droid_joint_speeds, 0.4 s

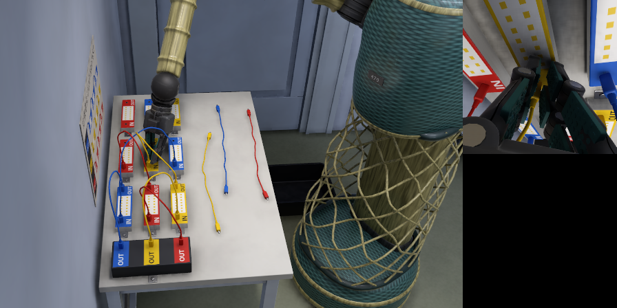R joints 118 43 28 101 -84 -23 19, 809 -313 51, 36 20 -91, -50 87 -1, 11. Torso joints 714. Camera 1385 810 1219, -46 -58 -68, -81 59 4

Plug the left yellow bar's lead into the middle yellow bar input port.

[-0.07, -0.07, 0.07, -0.11, 0.25, -0.26, -0.20, 1.00, -0.001]
